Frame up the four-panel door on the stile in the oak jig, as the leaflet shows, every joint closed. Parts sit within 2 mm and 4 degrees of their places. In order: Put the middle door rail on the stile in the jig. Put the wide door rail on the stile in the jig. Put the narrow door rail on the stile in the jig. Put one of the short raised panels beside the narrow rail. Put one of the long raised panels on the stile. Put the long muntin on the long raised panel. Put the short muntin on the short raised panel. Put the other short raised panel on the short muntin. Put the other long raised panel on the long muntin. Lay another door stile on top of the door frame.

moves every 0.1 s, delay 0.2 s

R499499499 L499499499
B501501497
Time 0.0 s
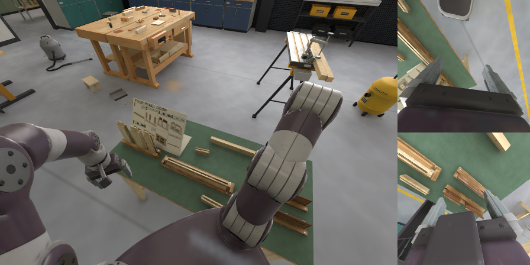C548 R585670350499600499591501541094e562555319 L423645317500600500409500459094e438540269

B503504489
B506508478
B509512466
B512515456
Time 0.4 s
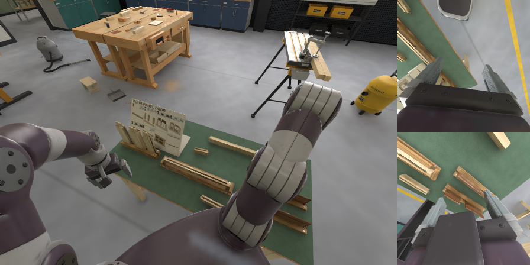C548 R585670350499600499591501541094e561555319 L422644318500600500409500459094e437540269

B514518447
B516521438
L500500499 B519523431
R500499499 B521525425
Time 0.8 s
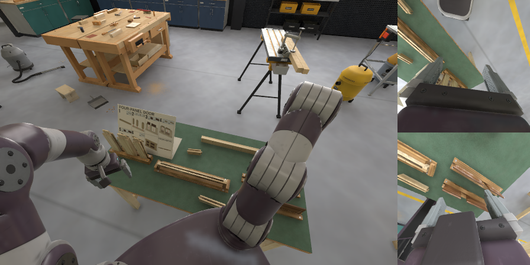C548 R585670350499600499591501541094e562555320 L422645317500600500409500459094e438540268

B522527420
B522527419
B523528418
B523527418
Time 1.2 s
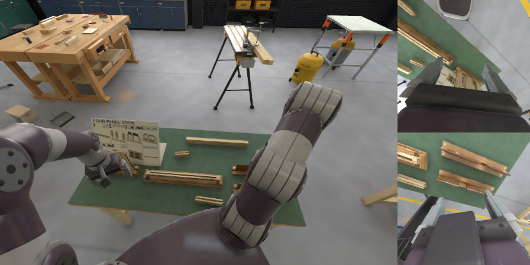C548 R585670350499600499591501541094e562555320 L423645317500600500409500459094e439540267

B522526420
B521525424
B519524431
B517522438
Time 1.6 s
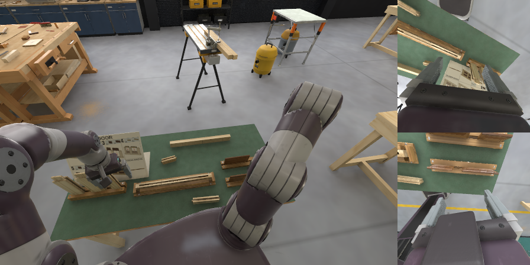C548 R585670350499600499591501541094e562555320 L423645317500600500409500459094e439540267

B515518446
B512515455
B509512466
B506508477
